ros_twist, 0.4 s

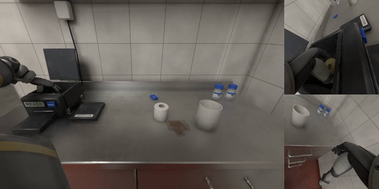R 603 -100 165, -7 0 -100, 100 0 -7, 81, tips 13 -10 103, 18 89 104, 3 90 105, -11 90 102, -24 88 86. L 353 774 57, 0 0 -100, -98 17 0, 45, tips 13 -12 104, 17 -69 105, 3 -69 105, -10 -64 102, -23 -65 92. Camera 303 65 343, 63 63 -45, 71 -71 0

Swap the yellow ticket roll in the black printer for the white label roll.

right_twist: {linear: {x: 0.000, y: 0.000, z: 0.000}, angular: {x: 0.00, y: 0.00, z: 0.00}}
right_gripper: {position: 0.081}
right_thumb: {thumb_x: 0.000, thumb_y: 0.000, thumb_z: 0.000}
right_index: {index_x: 0.000, index_y: 0.000, index_z: 0.000}
right_middle: {middle_x: 0.000, middle_y: 0.000, middle_z: 0.000}
right_ring: {ring_x: 0.000, ring_y: 0.000, ring_z: 0.000}
right_little: {little_x: 0.000, little_y: 0.000, little_z: 0.000}
left_twist: {linear: {x: -0.001, y: 0.000, z: 0.105}, angular: {x: 0.00, y: 0.00, z: 0.00}}
left_gripper: {position: 0.030}
left_thumb: {thumb_x: 0.000, thumb_y: 0.000, thumb_z: 0.000}
left_index: {index_x: 0.000, index_y: 0.000, index_z: 0.000}
left_middle: {middle_x: 0.000, middle_y: 0.000, middle_z: 0.000}
left_ring: {ring_x: 0.000, ring_y: 0.000, ring_z: 0.000}
left_little: {little_x: 0.000, little_y: 0.000, little_z: 0.000}
